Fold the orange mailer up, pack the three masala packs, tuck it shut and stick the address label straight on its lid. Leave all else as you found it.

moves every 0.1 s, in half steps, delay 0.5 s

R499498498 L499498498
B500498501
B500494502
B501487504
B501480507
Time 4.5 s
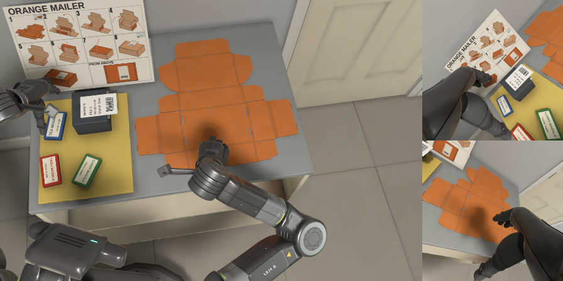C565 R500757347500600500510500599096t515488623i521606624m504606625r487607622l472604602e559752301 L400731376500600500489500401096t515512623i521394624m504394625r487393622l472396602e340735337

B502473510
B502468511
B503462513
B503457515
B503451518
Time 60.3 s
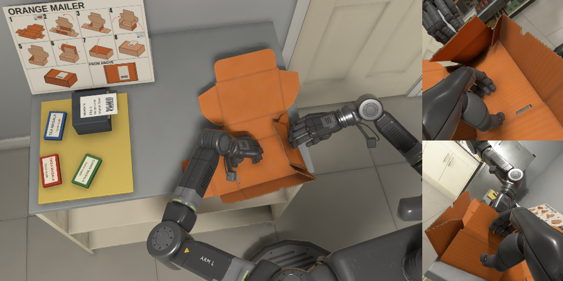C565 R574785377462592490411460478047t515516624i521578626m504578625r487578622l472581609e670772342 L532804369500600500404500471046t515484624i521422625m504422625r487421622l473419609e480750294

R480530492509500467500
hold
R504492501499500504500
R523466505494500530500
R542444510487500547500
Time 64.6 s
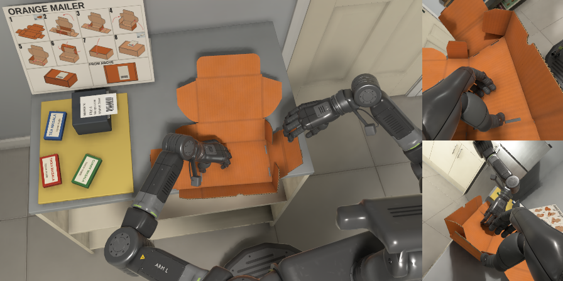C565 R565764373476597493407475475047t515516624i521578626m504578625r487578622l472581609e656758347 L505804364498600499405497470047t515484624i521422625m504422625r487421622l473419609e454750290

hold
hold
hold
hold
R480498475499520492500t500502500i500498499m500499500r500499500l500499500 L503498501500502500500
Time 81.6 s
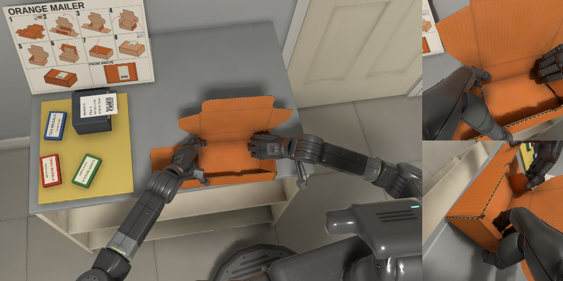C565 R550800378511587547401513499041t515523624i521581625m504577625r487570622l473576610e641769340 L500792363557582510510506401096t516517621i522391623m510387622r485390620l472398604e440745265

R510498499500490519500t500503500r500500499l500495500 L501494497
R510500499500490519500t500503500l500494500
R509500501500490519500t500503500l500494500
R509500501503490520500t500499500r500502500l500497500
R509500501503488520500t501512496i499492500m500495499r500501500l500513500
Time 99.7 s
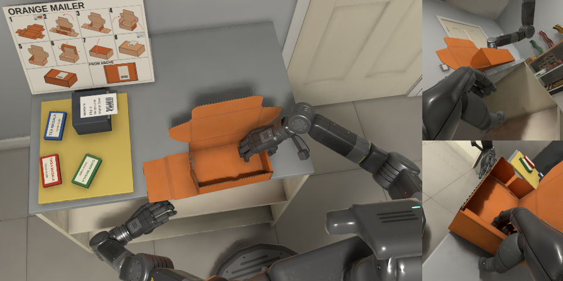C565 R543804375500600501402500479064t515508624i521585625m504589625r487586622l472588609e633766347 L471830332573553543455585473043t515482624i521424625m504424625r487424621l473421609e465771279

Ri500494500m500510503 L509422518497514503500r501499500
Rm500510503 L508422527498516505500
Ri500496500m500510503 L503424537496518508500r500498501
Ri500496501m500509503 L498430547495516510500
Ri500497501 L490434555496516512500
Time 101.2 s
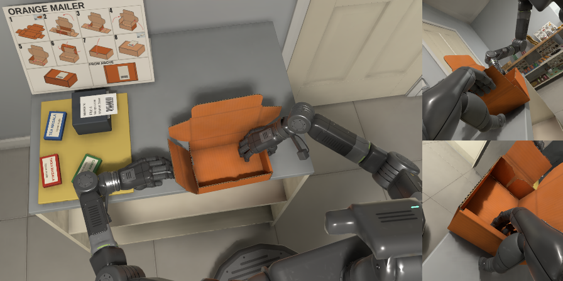C565 R543804375500600501402500479062t515508624i521583626m504588626r487586622l472588609e633766347 L471787350570568522433573485052t515487624i521420625m504420625r488419622l473417609e450758272

L541510530523490530500
Ri500502501m500503503 L549528529523490528500
Rm500503503 L554546525518490526500m500501500
L550558520508488527500
Ri500503500m500502503 L538562512500486530500i500498500
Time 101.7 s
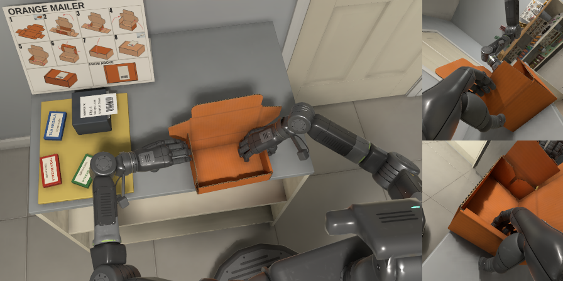C565 R543804375500600501402500479063t515508624i521584625m504588625r487586622l472588609e633766347 L481778361552577536418558495052t515487624i521420625m504419625r488419622l473417609e447755272

L525556506495482534500e492492494
Ri500504500m500501503 L515546499491480535500
L506532498491480533500
Ri500505500m500500503 L504526499491482533500
L500524500491484533500
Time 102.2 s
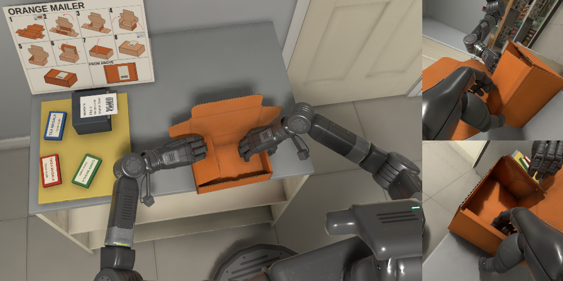C565 R543804375500600501402500479063t515508624i521584626m504588626r487586622l472588609e633766347 L492787368527581551407535494052t515487624i521421625m504419625r488419622l473417609e449758269

L499524503491484535500
Rm500499502 L495526504491484535500i501502500
L495520504493488528500
Ri500498499 L495512504495494517500
Li500502501
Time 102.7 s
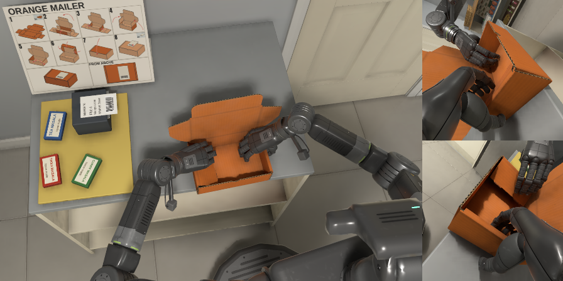C565 R543804375500600501402500479063t515508624i521584626m504588626r487586622l472588609e633766347 L494795367499588548403510479053t515487624i521418625m504419625r488419622l473417609e447755270

Ri500497500m500499503
Rm500499503 Li500503500
Ri500498501m500499503
Lt500497500i500501500m500503500r500503500l500503500
Ri500498500m500498503 Lt500495500i499500500m500505500r500505500l500505500
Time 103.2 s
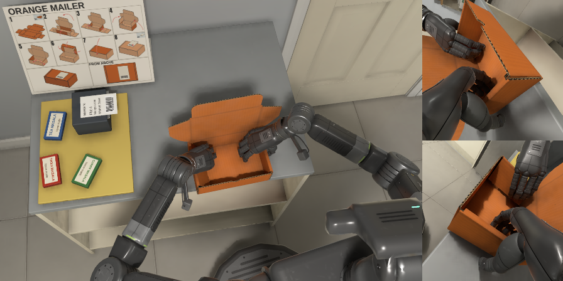C565 R543804375500600501402500479064t515508624i521588625m504587625r487586622l472588609e633766347 L492800367474587541406486469053t515487624i522419625m504419625r488419622l473417609e448755274

Lr500505500l500505500
Ri500497500 Lt500496500m500505500r500506499l500505500
L499502503501502497500t500496500m500499500r500506499l500505500
Lm500499500r500506500l500505500
Lt500497500m500499500r500505500l500505500
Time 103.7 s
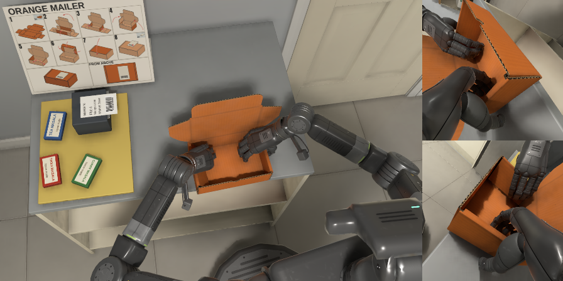C565 R542804375500600501402500479063t515508624i521586625m504587625r487586622l472588609e633766347 L492800367473587541406486469052t515486624i522419626m504420625r488420622l473418609e448755274

Lt500497500r500505500l500505500
L499502504499502498500t500496500r500499500l500505500
L497502503500506494500l500505500
Ri501498500 L494502502502508489500t500496500l500505500
L492500501503508486500t500497500l500505500
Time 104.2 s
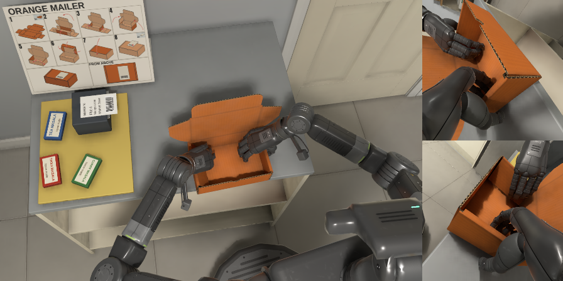C565 R542804375500600501402500479063t515508624i521586625m504586625r487586622l472588609e633766347 L492800367475587542405487470044t515480624i521419626m504422625r488429621l473426609e448755273

L492500501503508484500t500497500i501500500l500505500
L492500501505508483500t500497500l500505500
L494500500507510483500t500497500l500505500
Rm500498502 L492500501507510483500t500497500l499500500
L492500501506510481500t499497500
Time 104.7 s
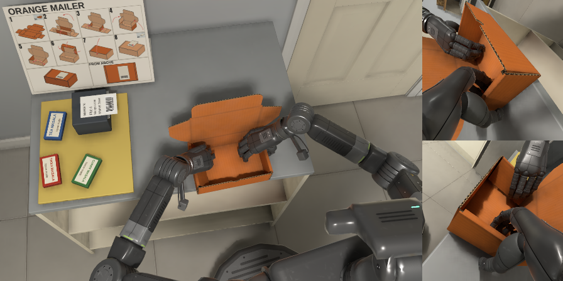C565 R542804375500600501402500479063t515508624i521585625m504586625r487586622l472588609e633766347 L492800367479588543404491473040t515475624i520418626m504422626r487428622l473434609e447755273

L492502501506510481500t499497500i499500500l500499500
Ri500499500 L492500501506510481500t500497500
Ri499499501 L492500501506510481500t500497500
L492500501507510483500t500497500
L494500502505508485500t500497500i501500500
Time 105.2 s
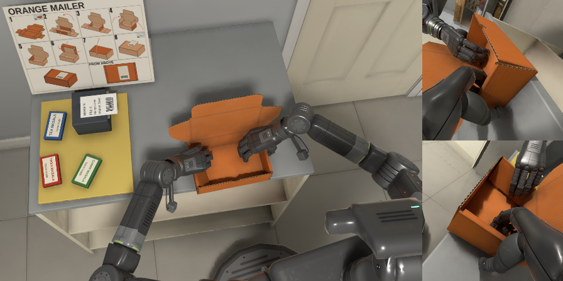C565 R542804375500600501402500479062t515508624i522585625m504586625r487586622l472588609e633766347 L491800367495587548402505481036t516471624i521417626m504421626r487428622l472438610e446755269

Rm500497502 L494500502504506488500t500497500l501503499
L497498503502506489500t500496499i500503500m500502500r500498500l501488499
L497498503501504491500t502484494i500510499m500506499
Lt503473488i499516498m500510498l501491499
Ri500499500m501497502 L501498502t503472486i500518497m500511497r500500499l500497500
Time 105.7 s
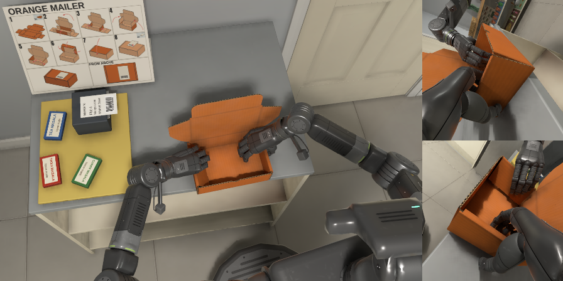C565 R542804375500600501402500479063t515508624i521585626m504586625r487586622l472588609e633766347 L490800367513584552403521490032t515466624i520417626m504421626r487427622l472435610e448757267

Lt503473487i500515497m500510497r500506499l500502500
Lm500510497r500505499
Ri499501500
L507496502499498504500r500504499l500502500
L510498503495492515500
